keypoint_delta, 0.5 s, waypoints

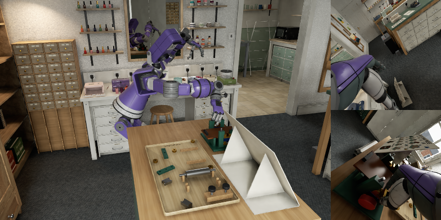R 278 631 1331, -28 96 -6, 21 0 -98, 9, tips 15 30 124, 15 64 125, 6 44 63, -10 42 56. L 260 375 2160, 0 100 0, -97 0 -24, 96, tips 15 12 123, 21 -106 124, 4 -106 125, -13 -107 122. Base. Camera 1580, -1 37 93, 100 2 0

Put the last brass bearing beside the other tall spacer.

R501498500497500505499500495t500497499i500504500m500500500r500499500 L500500500500500501501500499 B499500500
